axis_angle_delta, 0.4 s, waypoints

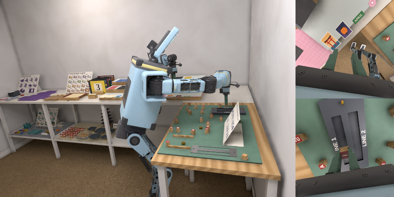R 606 -92 79, -5 -12 -99, -45 -88 13, 19. L 340 376 212, 0 0 -100, 2 -100 0, 36. Base. Camera -193 -1473 633, 13 95 -29, 98 -17 -11

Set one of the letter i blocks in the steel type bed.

right position: 0.0 0.1 -2.4; rotation: -0.20 0.09 -0.98 0.7; gripper: 0.0
left position: 0.0 0.0 0.0; rotation: -0.59 -0.22 -0.78 0.6
base: 0.0 0.0 0.0
